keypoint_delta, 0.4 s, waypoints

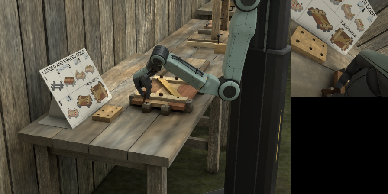R -11 756 1999, 15 97 20, -72 -3 70, 2, tips 21 41 149, 21 71 150, 8 54 76, -13 51 68. Base. Camera 870, 0 36 93, 100 1 0

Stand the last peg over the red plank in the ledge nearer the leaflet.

R598506523561452571567452564t504525491i504475490m500500500r500500500 B500500500
